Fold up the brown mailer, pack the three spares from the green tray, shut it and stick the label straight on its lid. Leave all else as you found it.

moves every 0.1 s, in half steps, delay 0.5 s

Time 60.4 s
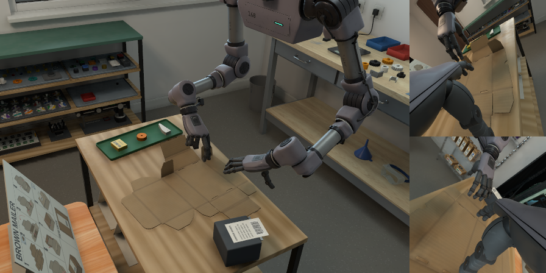C533 R500713551489599488561497421096t515488623i526606624m505606625r489540566l473537559e538662634 L547725525488599506589513457096t515535610i529371609m505377610r482373605l455377584e636653546

Lr500501496l500500494
Lm500500499
hold
Lr500500499
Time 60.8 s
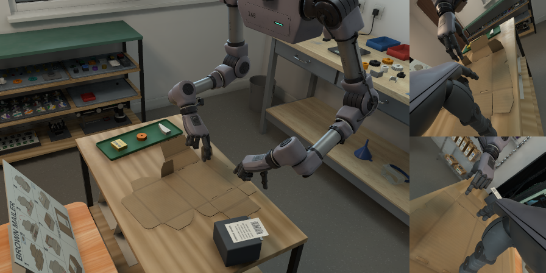C533 R500713551489599488561497421096t515488623i526606624m505606625r489540566l473537559e538662634 L547725525488599506589513457073t515513623i526395624m505456576r489459570l473462566e636653546

hold
R500502500t500506502i500496501m500499500 Lt500498500i500505501
R500512500t500510502i499493501m500495500 L500506503t499495501i499509501
R500526500t500512501i499490501m500492500 L501514504t500493501i499511501
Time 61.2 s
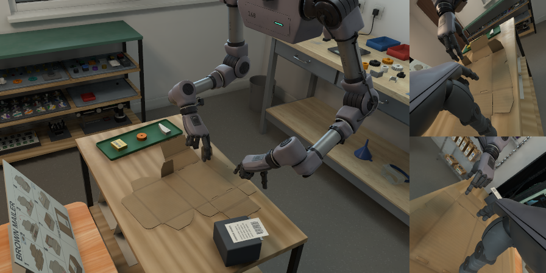C533 R500713551489599488561497421096t515488623i526606624m505606625r489540566l473537559e538662634 L547725525488599506589513457072t515513623i526395624m505456574r489460566l473462560e636653546

R501534502t500511500i499490500m500490500 L501518504t500491501i499510500
R500536500t500502500i500496500m500490500 L501518504t500490500i499510495
R500534500t500502500i500496500m500495500 L501516504t499490497i499510490
R500534500t500502500i500497500m500495500 L500516503t500489492i500510487
R500534500t500507500m500498500r500500499 L500516503t500489488i500504493
R500536500t500499500i500501500m500499500r500499500 L500516503t501491488i500504494
